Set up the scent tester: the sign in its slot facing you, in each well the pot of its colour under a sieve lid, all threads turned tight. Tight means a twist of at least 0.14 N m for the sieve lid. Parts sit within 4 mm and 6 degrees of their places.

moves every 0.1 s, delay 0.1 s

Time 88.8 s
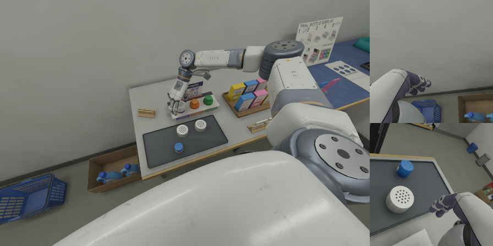C557 R496624352500600500458500409088t515495624i523598625m506598625r490540565l479539559e572555341 L392538282500600500573500431096t515512623i521394624m504394625r487393622l472396602e366526205 E474557

R503500472500452500500
R503500472500451499500
R502500472500452499500
R502502472500451499500e471494504
R503504473500453499500
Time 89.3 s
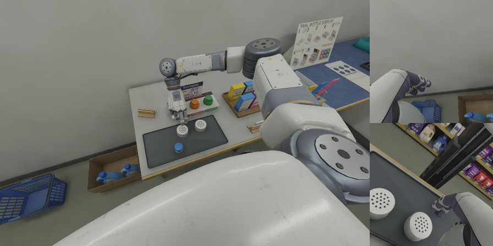C557 R497625338500600500541500409088t515495624i523598625m506598625r491540566l479539559e559555344 L392538282500600500573500431096t515512623i521394624m504394625r487393622l472396602e366526204 E474557

R503512476500458499500
R502520480499465500500
R501524488499479500500
R501522495500492500500
R500514499
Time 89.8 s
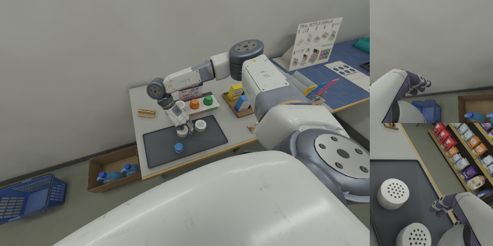C557 R498635330500600500580500440088t515495624i523598625m506598625r491540566l479539559e550558344 L392538282500600500573500431096t515512623i521394624m504394625r487393622l472396602e366526204 E474557

hold
R500501500
hold
hold
R500508500t500505500i500494500m500495500
R501515500
